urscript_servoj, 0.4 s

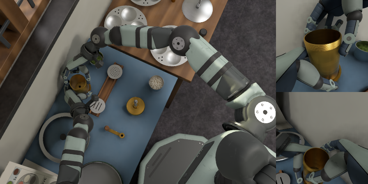R joints 96 14 44 54 -6 -41 -30, 615 -5 89, -38 48 -79, 79 61 0, 62, tips 12 1 104, 20 76 105, 5 76 105, -9 34 55. L joints 91 21 52 85 6 26 -8, 608 -1 16, 13 -66 -74, -98 -20 0, 64, tips 13 0 105, 20 -76 106, 6 -77 106, -9 -36 46. Torso joints 705. Base. Camera 252 125 1272, 13 -19 -97, -80 -61 1
servoj([1.6801, 0.2424, 0.7756, 0.9357, -0.1106, -0.7097, -0.5269]) # right
rq_move(58) # right
set_thumb([0.012, 0.001, 0.104]) # right
set_index([0.020, 0.076, 0.105]) # right
set_middle([0.005, 0.076, 0.105]) # right
set_ring([-0.009, 0.034, 0.055]) # right
servoj([1.5841, 0.3594, 0.9061, 1.4912, 0.0982, 0.4487, -0.1349]) # left
rq_move(54) # left
set_thumb([0.013, 0.000, 0.105]) # left
set_index([0.020, -0.076, 0.106]) # left
set_middle([0.006, -0.077, 0.106]) # left
set_ring([-0.009, -0.036, 0.046]) # left
set_torso([0.705])
set_base([0.000, 0.000, 0.0000])

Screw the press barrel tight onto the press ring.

servoj([1.8051, 0.3832, 0.8561, 1.4818, 0.1497, 0.0954, -0.2244]) # right
rq_move(76) # right
set_thumb([0.012, 0.000, 0.104]) # right
set_index([0.020, 0.070, 0.105]) # right
set_middle([0.005, 0.068, 0.105]) # right
set_ring([-0.009, 0.034, 0.056]) # right
servoj([1.5810, 0.3587, 0.9075, 1.4841, 0.1010, 0.4360, -0.1305]) # left
rq_move(102) # left
set_thumb([0.016, -0.039, 0.100]) # left
set_index([0.017, -0.058, 0.106]) # left
set_middle([0.006, -0.056, 0.103]) # left
set_ring([-0.009, -0.036, 0.047]) # left
set_base([0.000, 0.000, -0.0001])
